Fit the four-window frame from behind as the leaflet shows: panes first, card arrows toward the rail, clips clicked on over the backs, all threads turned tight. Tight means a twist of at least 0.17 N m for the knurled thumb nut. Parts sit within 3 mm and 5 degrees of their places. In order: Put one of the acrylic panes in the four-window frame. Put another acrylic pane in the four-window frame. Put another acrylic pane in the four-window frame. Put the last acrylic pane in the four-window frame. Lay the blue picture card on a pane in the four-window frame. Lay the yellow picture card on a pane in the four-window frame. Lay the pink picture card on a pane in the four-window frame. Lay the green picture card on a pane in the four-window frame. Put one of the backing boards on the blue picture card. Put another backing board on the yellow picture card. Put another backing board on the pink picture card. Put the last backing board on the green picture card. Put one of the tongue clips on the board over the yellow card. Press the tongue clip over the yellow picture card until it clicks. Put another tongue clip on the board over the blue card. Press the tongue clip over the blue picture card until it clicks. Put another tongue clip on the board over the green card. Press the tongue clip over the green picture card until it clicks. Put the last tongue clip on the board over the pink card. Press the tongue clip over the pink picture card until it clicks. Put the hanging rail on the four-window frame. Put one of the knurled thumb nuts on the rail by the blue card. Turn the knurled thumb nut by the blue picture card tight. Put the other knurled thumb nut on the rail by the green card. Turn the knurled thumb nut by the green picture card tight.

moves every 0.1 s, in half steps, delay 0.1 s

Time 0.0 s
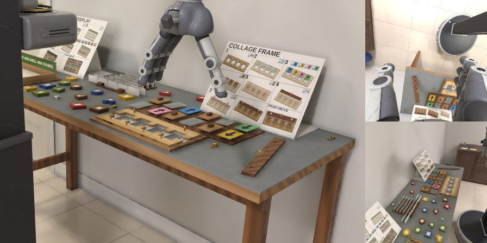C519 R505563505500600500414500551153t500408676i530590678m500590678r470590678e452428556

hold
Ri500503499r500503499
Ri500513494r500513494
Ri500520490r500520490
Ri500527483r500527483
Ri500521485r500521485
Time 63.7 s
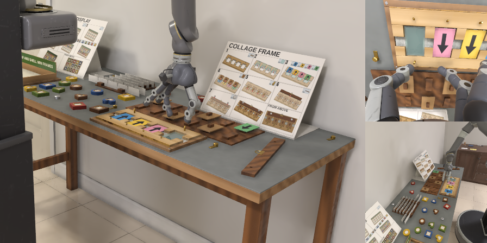C519 R510620627499600500425500566058t500458676i530625657m500539678r470625657e490473573

R620500525501500498500
R619500527
R621500528e518568514
R619500527e514574521
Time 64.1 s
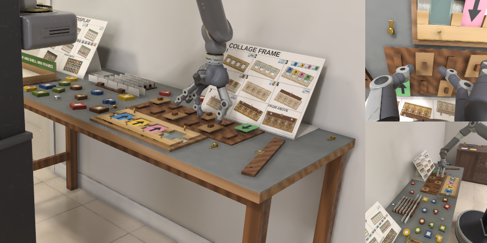C519 R536620633499600500425499566058t500458676i530625657m500539678r470625657e494487575

R608502521
R595502521
R574508518
R548520511
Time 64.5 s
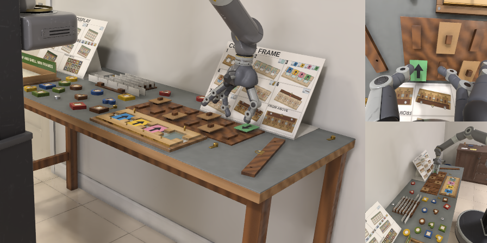C519 R559621638499600500425499566058t500458676i530625657m500539678r470625657e496503582

R527522505
R513512502
hold
R499500502
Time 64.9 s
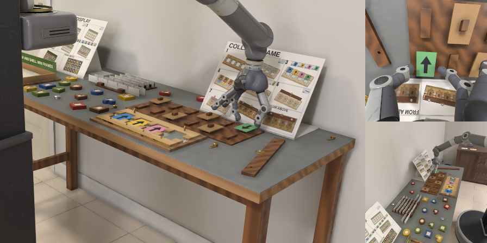C519 R564624638499600500425500566058t500458676i530625657m500539678r470625657e495509585

R500500500
hold
hold
R500506500
R498518499
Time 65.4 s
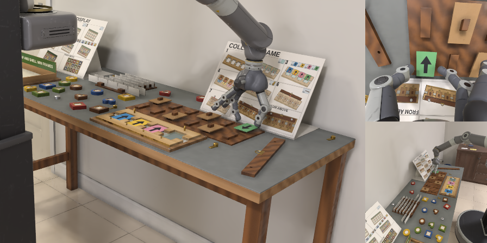C519 R564624638500600500425500566058t500458676i530625657m500539678r470625657e495508585

R498524499500502500500
R500524500
R500520500
R500512500
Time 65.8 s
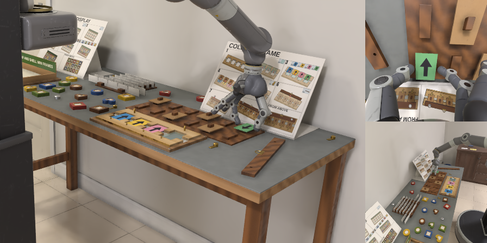C519 R564629638500600500426500567058t500458676i530625657m500539678r470625657e495512586

hold
R500502500
Rm500501500
hold
Rt500501500m500499500
Rt500505500m500495500
hold
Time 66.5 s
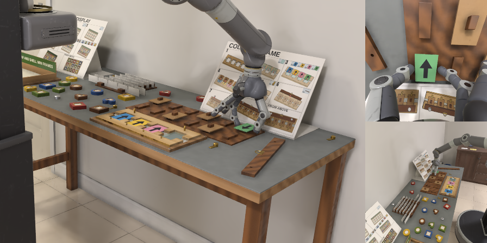C519 R564630638500600500426500567058t500458676i530625657m500540678r470625657e495513586

Rt500505500m500495500
Rt500502500i500499501m500498500
Rt500503499i500495505m500496499r500495504
Ri500493506r500493506
R498488499t500504499i500493506m500495499r500492506
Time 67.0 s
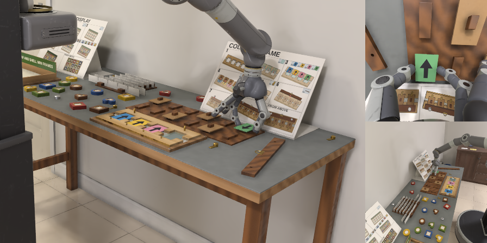C519 R564630638500600500426500567052t500461676i530622659m500536678r470622659e495513586

R498468499500502500500i500495504r500493506
R485454495500522500500i500495503r500493505
R461456484500552500500e496408494
R446468475500574500500i500496503e484390514
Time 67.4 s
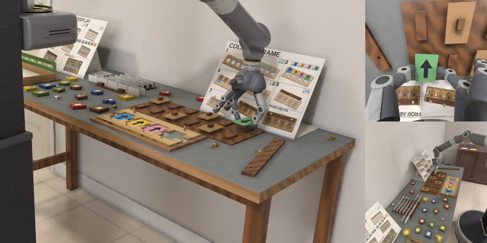C519 R560622637500600500440500580051t500462676i530614665m500536678r470612667e495500584

R437484470499586502500i500496503r500498501e473400531
R434496466501592503500e466416545
R437500465500594500500e465430543
R436498467500596500500e469442529
